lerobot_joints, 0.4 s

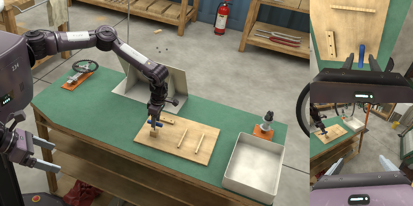R joints 7 79 26 140 -68 3 -86, 452 -211 1261, 66 45 -60, 67 -72 20, 110. L joints 90 48 -113 61 -69 11 -76, 563 418 942, 0 0 -100, -2 -100 0, 45. Torso joints 828. Base. Camera 919 -742 1992, -24 76 -61, 93 35 7
{"right_j1.pos": 7.4, "right_j2.pos": 79.2, "right_j3.pos": 26.0, "right_j4.pos": 139.9, "right_j5.pos": -68.2, "right_j6.pos": 3.0, "right_j7.pos": -85.6, "right_grip.pos": 100, "left_j1.pos": 90.0, "left_j2.pos": 47.8, "left_j3.pos": -113.2, "left_j4.pos": 60.7, "left_j5.pos": -69.2, "left_j6.pos": 10.9, "left_j7.pos": -76.1, "left_grip.pos": 41, "t1.pos": 828.1, "forward.pos": 0.0, "left.pos": 0.0, "turn_left.pos": 0.0}

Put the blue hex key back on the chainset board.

{"right_j1.pos": 7.4, "right_j2.pos": 79.1, "right_j3.pos": 26.0, "right_j4.pos": 139.9, "right_j5.pos": -68.2, "right_j6.pos": 3.0, "right_j7.pos": -85.6, "right_grip.pos": 100, "left_j1.pos": 101.2, "left_j2.pos": 64.6, "left_j3.pos": -111.0, "left_j4.pos": 90.4, "left_j5.pos": -70.8, "left_j6.pos": -4.0, "left_j7.pos": -65.8, "left_grip.pos": 41, "t1.pos": 828.1, "forward.pos": 0.0, "left.pos": 0.0, "turn_left.pos": 0.0}
